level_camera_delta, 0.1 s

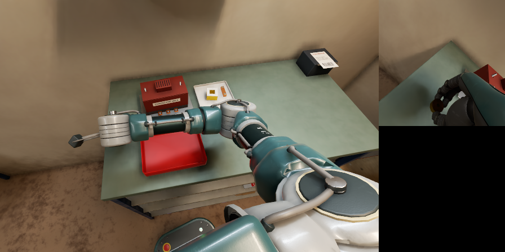R -228 556 308, -1 100 -1, -33 1 94, 16, tips 16 31 124, 25 64 126, 6 59 124, -10 43 56, -22 42 51. Base. Head -24 57. Camera 605, 0 84 54, 100 0 0

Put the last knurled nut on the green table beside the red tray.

R497522490500514499485t504521492i497485495m500494497r500500500l500500500 B500500500
